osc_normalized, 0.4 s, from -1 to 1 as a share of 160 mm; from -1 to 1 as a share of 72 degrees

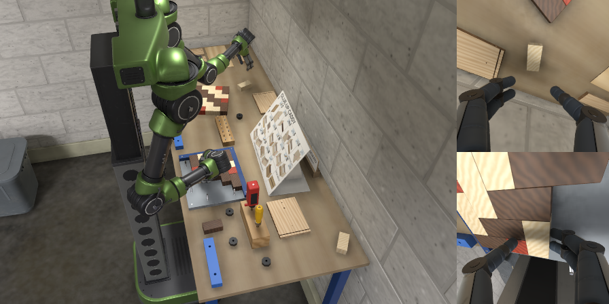R 177 -8 57, -24 28 -93, -1 -96 -29, 50, tips 0 -33 146, 12 34 147, -12 33 147. L 555 672 159, 23 9 -97, -36 93 0, 56, tips 0 37 146, 12 -36 146, -12 -36 146. Base. Camera 10 -1201 1345, 17 70 -69, 97 -23 0

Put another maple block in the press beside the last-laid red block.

[0.004, -0.112, 0.064, 0.001, -0.006, 0.014, 0.26, 0.000, 0.000, 0.000, 0.000, -0.006, -0.005, 0.000, 0.000, 0.000, 0.000, 0.000, 0.000, 0.000, 0.000, 0.000, 0.11, 0.000, 0.000, 0.000, 0.000, 0.000, 0.000, 0.000, 0.000, 0.000, 0.000, 0.000, 0.000]
